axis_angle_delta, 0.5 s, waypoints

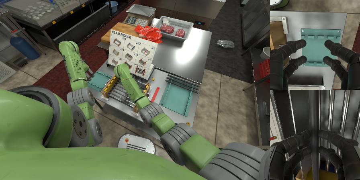R 553 164 88, 33 -8 -94, -91 23 -34, 10, tips 18 -13 146, 18 13 146, -18 13 146, -18 -13 146. L 478 483 167, 0 0 -100, 24 97 0, 34, tips 18 25 147, 18 -25 147, -18 -24 146, -18 25 147. Base. Head 13 60. Camera 100 19 784, 49 11 -87, 23 -97 0

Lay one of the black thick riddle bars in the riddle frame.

right position: 0.0 0.0 0.2; rotation: 0.31 -0.88 0.35 0.1; gripper: 0.0; thumb: 0.0 0.0 0.1; index: 0.0 -0.1 0.0; middle: 0.0 -0.1 0.0; ring: 0.0 0.1 0.0
left position: -0.1 0.0 0.0; rotation: 0.78 -0.62 -0.05 0.1; gripper: 3.4; thumb: 0.0 -0.1 0.0; index: 0.0 -0.1 0.0; middle: 0.0 -0.1 0.0; ring: 0.0 0.0 0.0
base: 0.0 0.0 0.0
head: -0.1 -0.2
